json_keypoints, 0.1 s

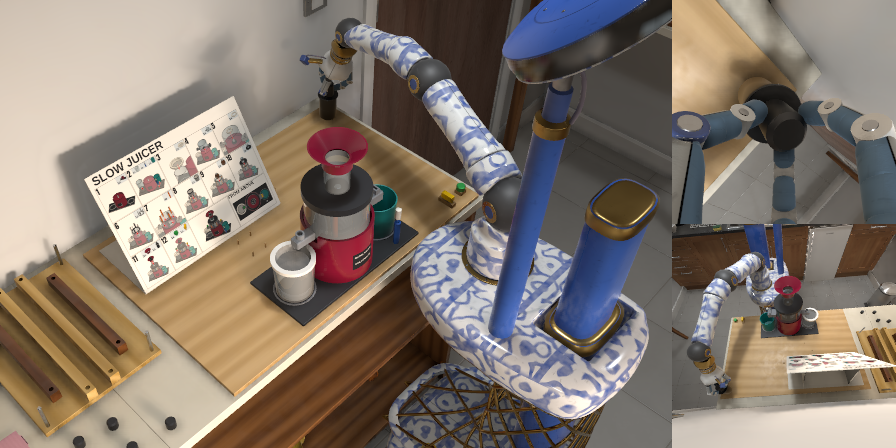R 785 -189 120, 41 -10 -91, 28 -93 23, 28, tips 0 -23 146, 18 11 146, -19 11 146. Base. Camera -509 1088 1433, 49 -50 -72, -71 -71 0
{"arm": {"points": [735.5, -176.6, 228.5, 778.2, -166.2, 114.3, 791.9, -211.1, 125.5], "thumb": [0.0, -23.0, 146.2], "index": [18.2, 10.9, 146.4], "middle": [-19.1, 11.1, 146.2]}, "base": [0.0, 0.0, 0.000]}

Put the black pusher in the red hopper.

{"arm": {"points": [732.2, -172.8, 258.3, 777.2, -169.5, 145.8, 786.6, -200.7, 153.6], "thumb": [0.0, -12.9, 142.0], "index": [5.3, 2.9, 140.4], "middle": [-5.8, 3.3, 139.9]}, "base": [-0.1, -0.1, 0.000]}
